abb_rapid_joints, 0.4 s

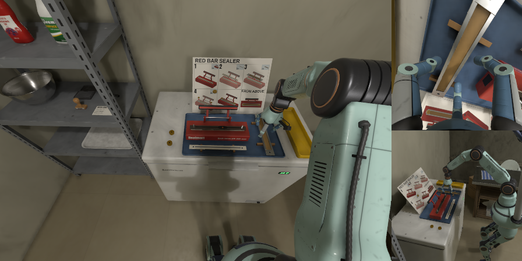R joints 14 38 85 3 48 -100, 539 -142 46, 1 0 -100, 11 99 0, 72, tips 0 -41 147, 38 24 148, -38 25 147. Torso joints 272. Base. Head 0 52. Camera 48 210 665, 62 0 -79, 0 -100 0
MoveAbsJ [14.5,38.4,85.4,3.0,47.7,-100.3], vmax, fine, tool0;
g_MoveTo 71.6;
Set_thumb [0.0,-41.2,146.6];
Set_index [38.1,23.8,147.9];
Set_middle [-37.9,24.6,147.4];
Set_torso [272.0];
Set_base [0.0,0.0,0.0];
Set_head [0.0,51.9];

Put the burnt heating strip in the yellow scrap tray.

MoveAbsJ [11.7,31.3,85.7,2.0,54.7,-57.7], vmax, fine, tool0;
g_MoveTo 74.8;
Set_thumb [0.0,-45.7,146.5];
Set_index [39.7,23.6,147.2];
Set_middle [-39.2,23.5,146.7];
Set_base [0.1,0.0,0.0];
